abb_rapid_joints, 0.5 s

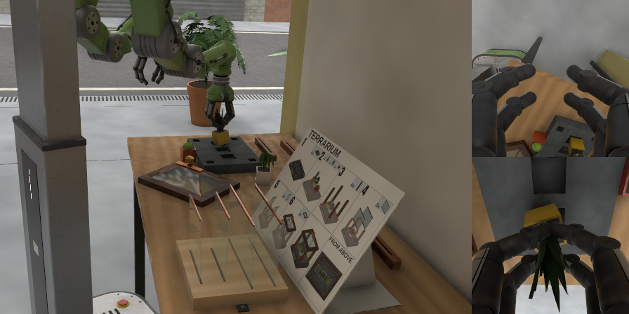R joints -34 16 34 41 143 112 17, 503 85 102, 0 0 -100, -94 34 0, 0, tips 19 -5 142, 18 6 143, -18 5 142, -18 -6 143. L joints 35 -18 63 68 119 149 -94, 401 419 201, 0 0 -100, 100 2 0, 33, tips 18 25 146, 18 -24 147, -18 -24 147, -18 25 147. Torso joints 835. Base. Camera -525 -1392 672, 56 75 -36, 81 -58 6
T_ROB_R: MoveAbsJ [-33.8,16.4,34.0,41.4,143.4,111.7,17.0], vmax, fine, tool0;
T_ROB_R: g_MoveTo 0.0;
T_ROB_R: Set_thumb [18.9,-5.3,142.4];
T_ROB_R: Set_index [18.4,5.7,142.7];
T_ROB_R: Set_middle [-18.4,4.9,142.1];
T_ROB_R: Set_ring [-18.4,-6.0,142.9];
T_ROB_L: MoveAbsJ [34.5,-17.9,63.2,67.5,119.2,148.8,-94.2], vmax, fine, tool0;
T_ROB_L: g_MoveTo 33.4;
T_ROB_L: Set_thumb [18.4,25.0,146.4];
T_ROB_L: Set_index [18.4,-24.4,146.7];
T_ROB_L: Set_middle [-18.4,-24.4,146.7];
T_ROB_L: Set_ring [-18.4,24.7,146.7];
Set_torso [834.8];
Set_base [0.0,0.0,0.0];

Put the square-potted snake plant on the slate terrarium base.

T_ROB_R: MoveAbsJ [-33.2,15.5,34.6,42.4,144.3,112.0,17.8], vmax, fine, tool0;
T_ROB_R: g_MoveTo 4.4;
T_ROB_R: Set_thumb [18.0,-6.1,146.4];
T_ROB_R: Set_index [18.4,13.8,146.9];
T_ROB_R: Set_middle [-18.4,6.3,146.4];
T_ROB_R: Set_ring [-18.4,-5.5,146.0];
T_ROB_L: MoveAbsJ [34.6,-18.0,63.3,67.6,119.2,148.8,-94.3], vmax, fine, tool0;
T_ROB_L: g_MoveTo 34.1;
T_ROB_L: Set_thumb [18.4,25.5,146.8];
T_ROB_L: Set_index [18.4,-24.7,146.8];
T_ROB_L: Set_middle [-18.4,-24.7,146.8];
T_ROB_L: Set_ring [-18.4,25.0,146.8];
Set_base [0.2,0.0,0.0];
